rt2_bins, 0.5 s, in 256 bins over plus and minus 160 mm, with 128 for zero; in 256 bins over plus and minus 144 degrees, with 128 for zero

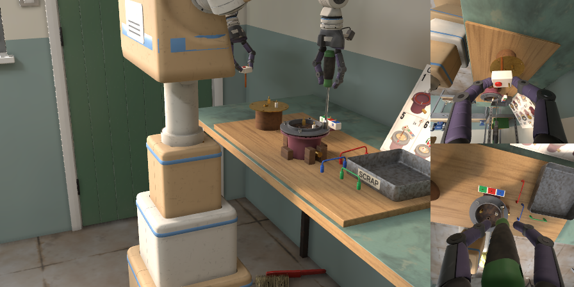R 392 -161 250, 0 0 -100, 16 -99 0, 39, tips 0 -28 146, 0 28 147. L 332 270 218, 13 -47 -88, 97 26 0, 31, tips 0 24 146, 0 -23 146. Base. Camera -451 -1400 591, 35 87 -34, 93 -37 -1

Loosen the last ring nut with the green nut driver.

0 128 129 128 128 128 72 174 128 128 128 128 128 128 128 128 128 128 128 128 223 128 128 128 128 128 128 128 128 128
